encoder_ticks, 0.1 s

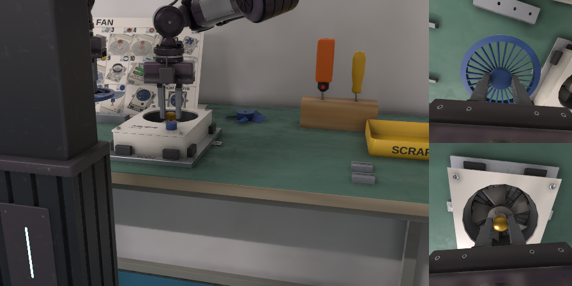R joints 10 14 -42 87 -74 -72 -76, 325 -42 68, 0 0 -100, 18 -98 0, 25. L joints -23 6 -13 114 12 -90 12, 324 178 118, 0 0 -100, 18 -98 0, 37. Torso joints 930. Base. Camera -676 -403 337, 92 24 -31, 25 -97 0
2158,2207,1565,3040,1206,1224,1186,25,1784,2112,1899,3341,2188,1028,2188,37,930,0,0,2048

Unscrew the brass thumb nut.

2222,2239,1482,3036,1175,1287,1000,37,1784,2113,1899,3343,2188,1027,2188,27,929,0,0,2048
